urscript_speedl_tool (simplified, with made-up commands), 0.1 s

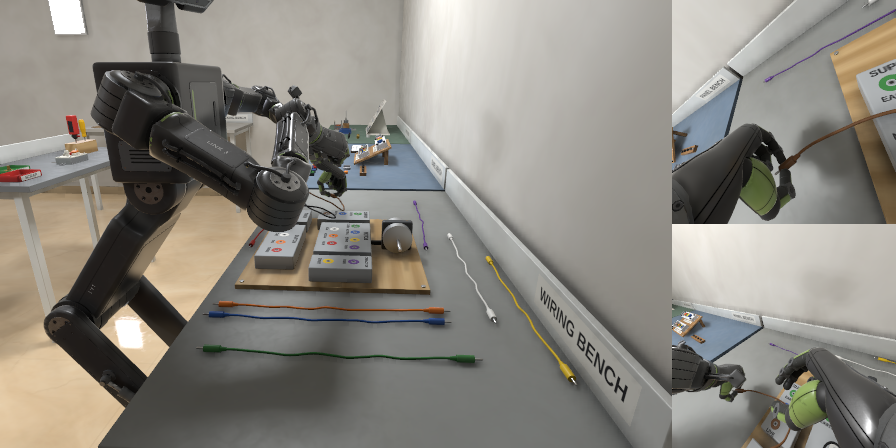R -21 204 1118, -13 72 68, 97 -4 23, 22, tips 15 28 124, 24 65 125, 7 66 125, -10 40 66, -21 39 60. L -16 370 1321, -14 99 4, -91 -12 -39, 1, tips 18 -35 106, 19 -57 108, 7 -44 64, -10 -41 58, -22 -41 53. Base. Camera 407, 0 33 94, 100 0 0

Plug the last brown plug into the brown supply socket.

right: speedl(in_tool([0.057, 0.010, 0.021, 0.00, 0.00, 0.00]), a=5)
right: rq_move(196)
right: set_thumb([0.000, 0.000, 0.000])
right: set_index([0.000, 0.000, 0.000])
right: set_middle([0.000, 0.000, 0.000])
right: set_ring([0.000, 0.000, 0.000])
right: set_little([0.000, 0.000, 0.000])
left: speedl(in_tool([0.067, -0.028, -0.121, -0.47, 0.33, 0.34]), a=5)
left: rq_move(255)
left: set_thumb([0.000, 0.000, 0.000])
left: set_index([0.000, 0.000, 0.000])
left: set_middle([0.000, 0.000, 0.000])
left: set_ring([0.000, 0.000, 0.000])
left: set_little([0.000, 0.000, 0.000])
set_base([0.000, 0.000, 0.00])
